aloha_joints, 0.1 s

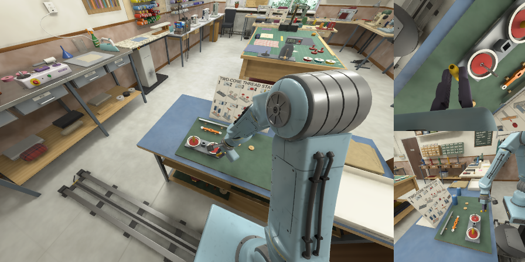R joints -36 26 -8 126 -125 -34 -151, 399 257 98, -4 31 -95, 54 81 24, 14. Torso joints 489. Base. Head 23 48. Camera 13 215 676, 62 26 -74, 39 -92 0
[-0.629, 0.458, -0.139, 2.196, -2.185, -0.591, -2.635, 0.19, 0.489, 0.000, 0.000, 0.000, 0.404, 0.833]

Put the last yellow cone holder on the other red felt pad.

[-0.494, 0.493, -0.071, 2.127, -2.011, -0.785, -2.580, 0.00, 0.489, 0.000, 0.000, 0.000, 0.403, 0.833]
